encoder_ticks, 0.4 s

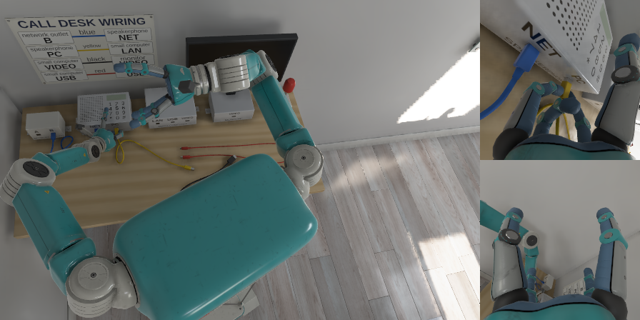R joints 84 30 -20 128 66 -64 134, 304 51 630, 27 96 -7, 96 -27 -4, 126, tips 0 -73 123, 72 0 123, 0 72 123, -72 0 123. L joints 82 27 -122 70 -43 -10 -4, 602 65 37, 53 -55 -64, 68 -17 71, 63, tips 0 93 111, 2 0 117, 0 17 79, -20 0 125. Torso joints 484. Base. Camera -116 159 1196, 30 -35 -89, -54 -83 15
3001,2394,1817,3507,2798,1317,3572,126,0,-73,123,72,0,123,0,72,123,-72,0,123,2980,2356,660,2840,1554,1934,2004,63,0,93,111,2,0,117,0,17,79,-20,0,125,484,0,0,2048

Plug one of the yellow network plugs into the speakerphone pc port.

3000,2395,1818,3507,2799,1318,3571,126,0,-73,123,72,0,123,0,72,123,-72,0,123,2993,2344,640,2834,1575,1918,2004,62,0,93,110,-11,0,108,0,17,79,1,0,116,484,0,0,2048
